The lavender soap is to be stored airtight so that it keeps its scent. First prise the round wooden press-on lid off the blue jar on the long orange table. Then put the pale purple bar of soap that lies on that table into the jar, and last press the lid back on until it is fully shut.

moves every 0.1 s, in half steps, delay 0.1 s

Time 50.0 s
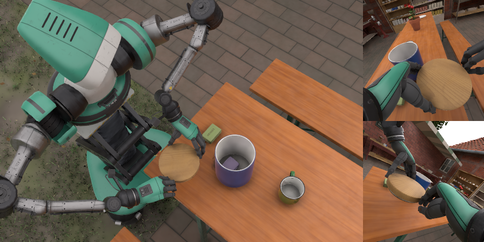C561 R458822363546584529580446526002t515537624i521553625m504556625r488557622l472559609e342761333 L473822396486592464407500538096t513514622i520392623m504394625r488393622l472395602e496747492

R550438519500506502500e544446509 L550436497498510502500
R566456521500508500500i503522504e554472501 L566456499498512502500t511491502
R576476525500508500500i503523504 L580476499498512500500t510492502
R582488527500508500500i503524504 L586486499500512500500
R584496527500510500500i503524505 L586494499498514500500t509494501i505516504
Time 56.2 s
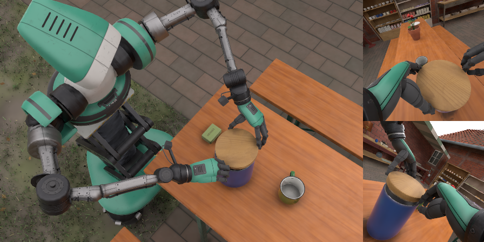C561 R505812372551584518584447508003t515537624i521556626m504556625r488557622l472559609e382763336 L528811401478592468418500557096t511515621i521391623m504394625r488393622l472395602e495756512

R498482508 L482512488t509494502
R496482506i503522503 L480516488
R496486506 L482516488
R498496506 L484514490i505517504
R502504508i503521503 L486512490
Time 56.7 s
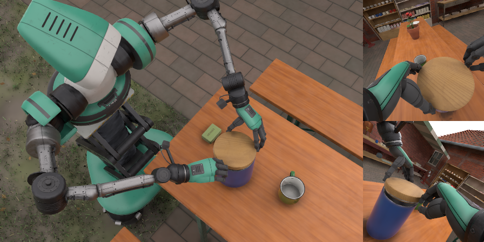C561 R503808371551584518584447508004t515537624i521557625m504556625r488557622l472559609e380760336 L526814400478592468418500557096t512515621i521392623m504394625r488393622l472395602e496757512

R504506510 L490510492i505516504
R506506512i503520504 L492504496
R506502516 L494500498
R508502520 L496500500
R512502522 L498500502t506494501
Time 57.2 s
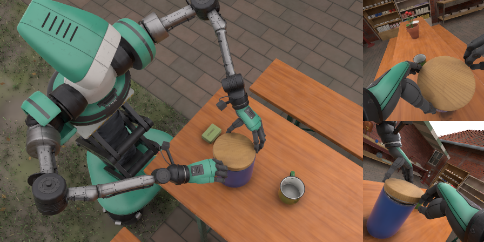C561 R503809371551584518584447508003t515537624i521555625m504556625r488557622l472559609e380761335 L526816401477592468418500557096t514515622i522393623m504394625r488393622l472395602e496757511

R512504522i503522504 L500500504
R512504520 L498500502i503516504
R508508518i502523504e506522498
R506514514 L492500496t505494501i502516504
R504518514 L492502494
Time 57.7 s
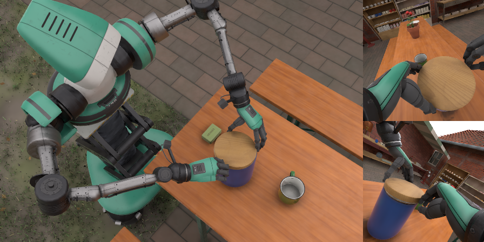C561 R504810372551584518584447508003t515537624i521555625m504556625r488557622l472559609e382763336 L527816402477592468418500557096t514514621i523393623m504394625r488393622l472395602e495758513

R506516512i503522503
R502512510 L488500492t506494502
R502512510i504522503 L488500490
R502508510 L488500490
Ri504520503 L488502492
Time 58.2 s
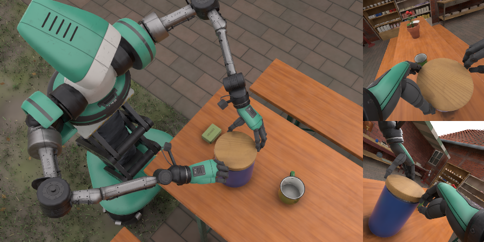C561 R504815371551584518584447508004t515537624i521558626m504556625r488557622l472559609e381767335 L527817402478592468418500557096t513514621i521393623m504394625r488393622l472395602e496758512

R504502514i504519503
Lt507494501
hold
Ri503518503
Lt507494502
Ri503517503 Lt507495501
hold
Lt507494502
R504498512i503516503
R500498508 L494500498
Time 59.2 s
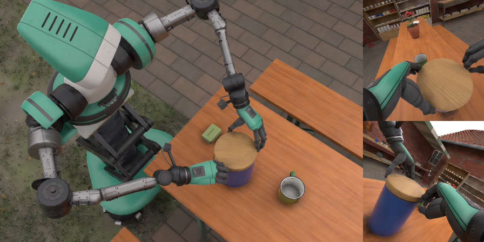C561 R504815371551584518584447508004t515537624i521558626m504556625r488557622l472559609e381768335 L527817402478592468418500557096t512514621i521393623m504394625r488393622l472395602e496758512

R492498498 L498498506i505516504
R482494484i503515503 L502490512t506493502
R470484470i502511502 L504478512i503515504
R452468459i501504501 L500458508t503496501
R434456459t500496500i498494498m500505500r500504500l500504500 L492448498500502498500t499492503i498505502m500505500r500505500l500503502
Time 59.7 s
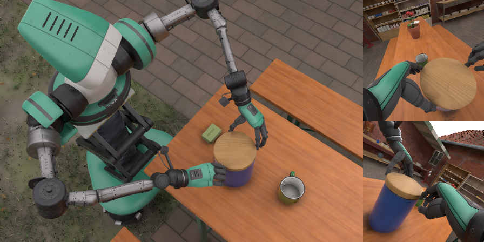C561 R501814368551584518584447509011t515537624i524572629m504556625r488557622l472559609e377765334 L528815404477592468418500557096t517510622i525399626m504394625r488393622l472395602e495758514

R424448467t500490500i497495497m500510500r500510500l500509500 L480448482498502496500t497494502i496499500m500510500r500510500l500507504
R428450479t500485500i498502497m500515500r500511500l500514500 L468462466496500494500i497497499m500512500r500511500l500509505
R448464489t500483500i499511498m500517500r500512500l499514501 L459476452496500494500t500499500i499496499m500512500r500511500l501509504e504480472
R470480494502500502500t500482500i500515499m500517500r500514500l500515500 L455492443496500494500t504491501i501501500m500498500r500501500l500501500e508486462
R488492496t500482500i500517500m500517500r500516501l501515500 L459506446496502494500t504491502e508490462
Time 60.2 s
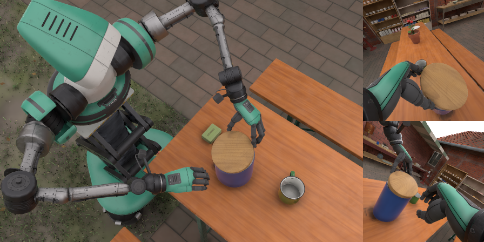C561 R485803361552584518584446509033t515523625i521572626m504571625r488569622l472573610e361752334 L524805398481592466418504558088t513506624i520399626m504407625r488406622l472405607e495754512

Rt500482500i500517500m500517500r500519500l501515498 L467514458496502494500t504489501i501505501m500497500r500498500l500498500e506492468
Rt500482500i500517500m500518500r500520499l501514496 L480516476496500496500t502491501e504498482
Rt500482498i500517499m500518500r500521499l500514494 L490514490e502500492
R500500500i500512499l500512495 Lr500501500
Rr500508500 Lt500495501m500501500l499500500
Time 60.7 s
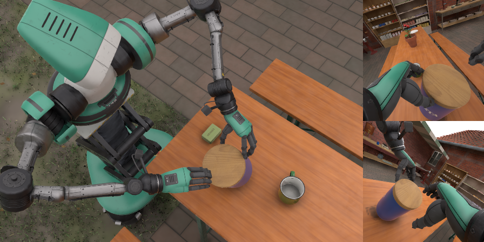C561 R483802361551584519584447508090t515494624i521600625m504600625r488599622l473597606e360749335 L517807389484592464419509558080t515500625i521404627m504404625r488405622l473405607e496752505

Rm500502500l500503498 Li501500500r500501500l500499500
hold
hold
hold
hold
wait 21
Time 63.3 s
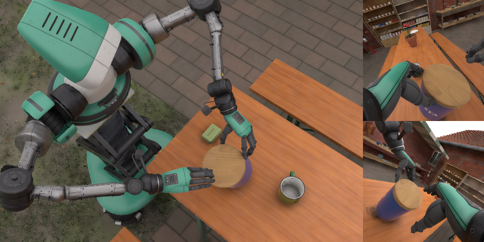C561 R483802361551584519584447508096t515488623i521604625m504606625r488607622l473602603e360749335 L517807389484592463419509558080t514499625i521403627m504405625r488406622l473405607e496752505

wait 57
L500502500
L502504502
L506506506
L508506510
L510508514
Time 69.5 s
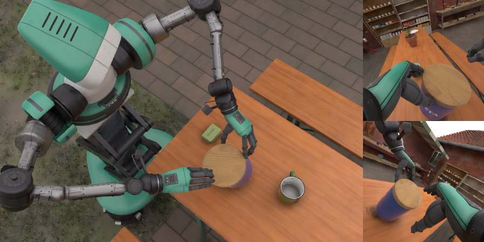C561 R483802361551584519584447508096t515488623i521604625m504606625r488607622l472603603e360749335 L518808390484592463419509558080t514499625i521403627m504405625r488406622l473405607e496752506

L512510516
L514512518
L514514518
L514514520
L514516520
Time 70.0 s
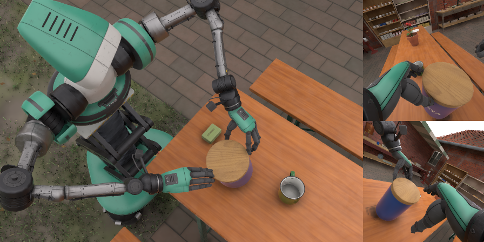C561 R483802361551584519584447508096t515488623i521604625m504606625r488607622l472603603e360749335 L522810396484592463419509557080t513499625i521403627m504405625r488406622l473405607e495755510

L512516518t502497500i500502500
L512516518
L510514516
L508514514t503495500i501503500
L506512512t504493501i501503500m500501500
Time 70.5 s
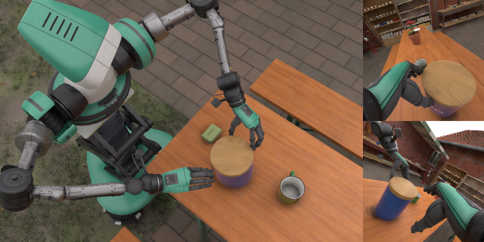C561 R483802361551584519584447508096t515488623i521604625m504606625r488607622l472603603e360749335 L526813400484592463419509557080t513499625i520403627m504405625r488406622l473405607e495757514

L504512510t503492501i501504500m500502500r500501500
L504512508t503490501i501506500l500501500
L502510506t503489500i501506500m500502500
L502510506t503488500i501507500
L500508504t503487500i501508500m500502500r500501500
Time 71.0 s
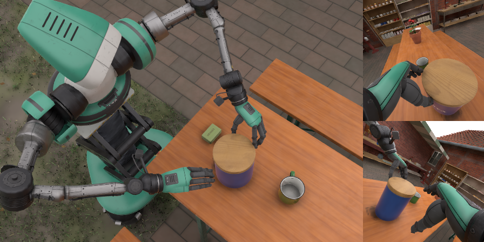C561 R483802361551584519584447508096t515488623i521604625m504606625r488607622l472603603e360749335 L528815403484592463418509557076t513496625i520404627m504407625r488407622l473406607e494759516

L500508504t503487500i501511500m500503500r500502500l500501501
L502506504t503486500i501515501m500505500r500504500l500503501
L502504506t503484500i501516501m500505500r500504500l500504502
L504502508t503481498i501513500m500505499r500502500l500502501
L506498512t502486498i501511499m500505499
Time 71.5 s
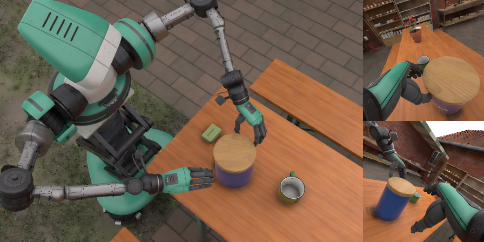C561 R483802361551584519584447508096t515488623i521604625m504606625r488607622l472603603e360749335 L529817405484592464419509557056t514484625i520412626m504413625r488411622l472409608e494760517

L510492516t502489498i501511499l500499500
L512480518
L514468518t500514502i501499500m500503501r500508500l500505501
L510452512t500521502i500491500m500497501r500502500l500502501
L502454504t500521501i500488500m500493501r500498500l500498499
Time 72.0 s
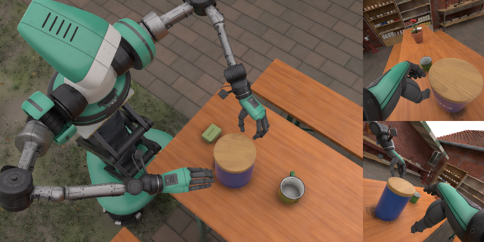C561 R483802361551584519584447508096t515488623i521604625m504606625r488607622l472603603e360749335 L532811409484592464419509558050t515484625i521419626m504417625r488415622l473414610e492760521

L498474500
hold
L500500500l499496499
hold
L500512500
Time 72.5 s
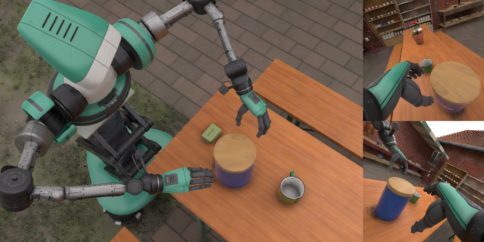C561 R483802360551584519584447508096t515488623i521604625m504606625r488607622l472603603e360749335 L532808409484592464419509558069t515495624i521411625m504411626r488411622l473411609e492759521

L500528500
L500514500
L500478500
L500456500
L498462500
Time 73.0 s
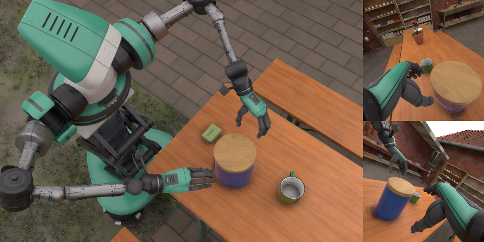C561 R483802360551584519584447508096t515488623i521604625m504606625r488607622l472603603e360749335 L532808409484592464419509558069t515495624i521411625m504411626r488411622l472409608e492759521

L498478500
hold
L500498500
hold
hold
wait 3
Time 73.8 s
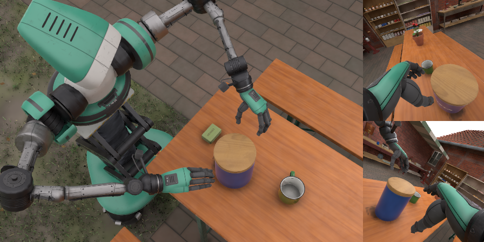C561 R483802361551584519584447508096t515488623i521604625m504606625r488607622l472603603e360749335 L531804409484592464419509558069t515495624i521411625m504411626r488411622l472409608e492758521

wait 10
L494498492
L486498482
L474498466
L465498452
L459498442
L457498439
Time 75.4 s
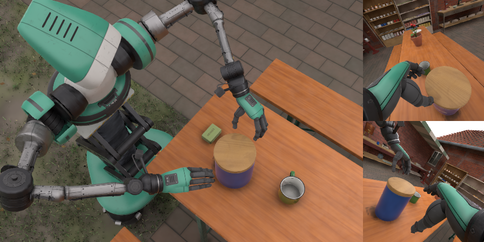C561 R483802361551584519584447508096t515488623i521604625m504606625r488607622l472603603e360749335 L527804402484592464419509558069t515495624i521411625m504411626r488411622l472409608e493755516

L459502444e511482452
L465510452
L474518466
L484526480
L492530492
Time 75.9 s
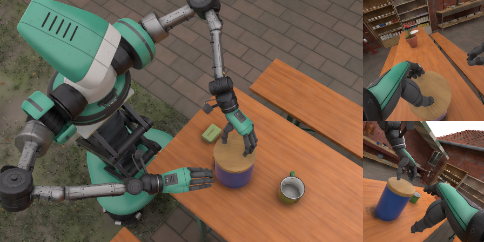C561 R483802360551584519584447508096t515488623i521604625m504606625r488607622l472603603e360749335 L518805389484592464419509558069t515495624i521411625m504411626r488411622l472409608e495750505

L498530498
L500526502
L500522502
L500524502r499500500
L502526500t498501500
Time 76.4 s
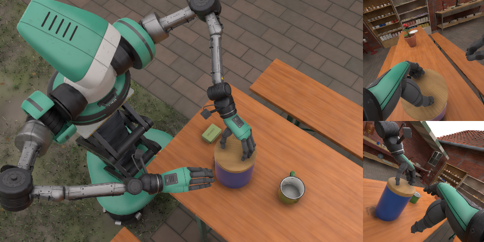C561 R483801361551584519584447508096t515488623i521604625m504606625r488607622l472603603e360749335 L517811388484592463419510558069t516495624i521411625m504411626r489410622l472409608e496751503

R504502498
hold
Lt497501500r498501500
hold
Lt496501500r497501501
hold
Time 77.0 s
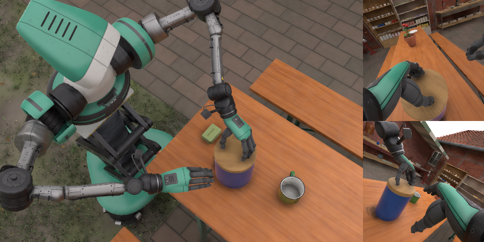C561 R483802361551584519584447508096t515488623i521604625m504606625r488607622l472603603e360749335 L517811388484592463419509558069t517495624i521411625m504411626r489410621l472409608e496751503

L500520500t496507500i500495500m500495500r497495501l500495498
L500514502t496514499i500489500m500489500r497491500l500491496
L502500502t496522496i500488500m500485500r497481500l500489494
L502482506t496525493i500490499m500488499r497481499l500492496
L504460516t498515494i500494498r498486498
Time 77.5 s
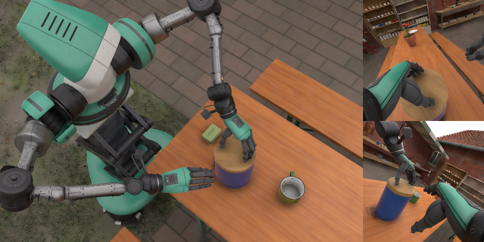C561 R483802361551584519584447508096t515488623i521604625m504606625r488607622l472603603e360749335 L517811388484592464419509558090t515505624i521400626m504400626r487401622l472401605e496751503

L506444528500500502500t502500501i500497499m500498500r501497500
L509444550502500504500t503494504r503503501
L515450568504500504500
L519460584504502504500r501503500
L521466594504502506500
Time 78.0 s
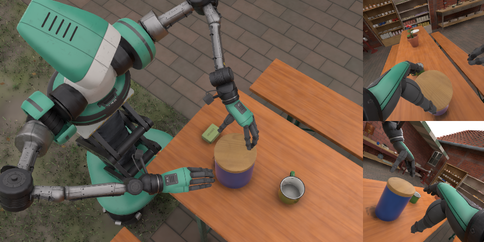C561 R483802361551584519584447508096t515488623i521604625m504606625r488607622l472603603e360749335 L519799397482592465418506557096t515514622i521394624m504394625r487392622l472396602e493750513

L521472594504500506500
L519476584504500506500
L515482564504502504500
L509488544504502502500
L506494524
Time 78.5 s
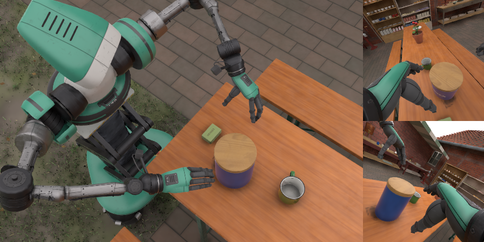C561 R483802361551584519584447508096t515488623i521604625m504606625r488607622l472603603e360749335 L523792419478592467419501558096t515513623i521394624m504394626r487393621l472396602e487760529

L502498510502500502500
hold
hold
hold
hold
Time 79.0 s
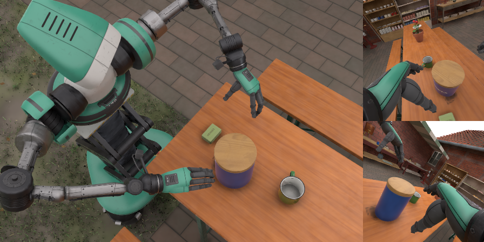C561 R484802361551584519584447508096t515488623i521604625m504606625r488607622l472603603e360749335 L524791422477592468419500558096t515513623i521394624m504394626r487393621l472396602e486762531

hold
hold
hold
hold
hold
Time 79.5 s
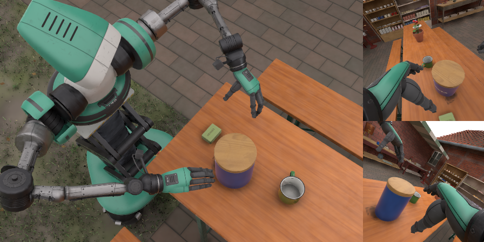C561 R484802361551584519584447508096t515488623i521604625m504606625r488607622l472603603e360749335 L524792422477592468419500558096t515513623i521394624m504394626r487393621l472396602e486762531

hold
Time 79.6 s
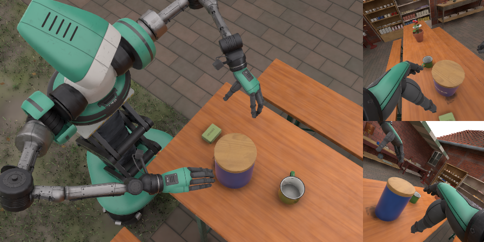C561 R484802361551584519584447508096t515488623i521604625m504606625r488607622l472603603e360749335 L524792422477592468419500558096t515513623i521394624m504394626r487393621l472396602e486762531

hold
hold
hold
hold
hold
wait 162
done
